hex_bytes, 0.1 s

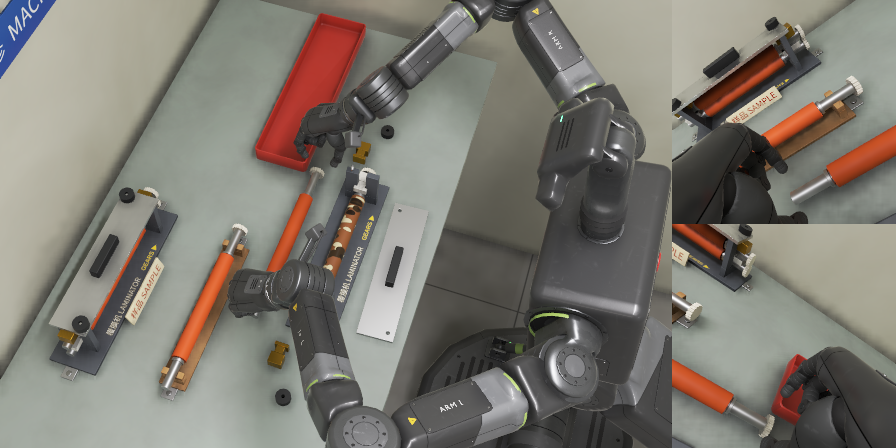R -18 1365 982, -4 99 -10, -94 0 33, 28, tips 15 17 124, 15 75 125, 7 44 70, -10 40 64, -22 40 56. L -123 1397 691, 3 99 10, 95 0 -33, 27, tips 15 -17 124, 15 -75 125, 7 -43 70, -10 -39 63, -21 -39 57. Base. Camera 1456, 1 85 52, 100 -1 0

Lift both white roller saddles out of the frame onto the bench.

7F4732783800800800B4B8008008008008008008007FF80C80180080F8008008008288A87B7800800800B648008008008008008008008008008008008007FB802814800800800
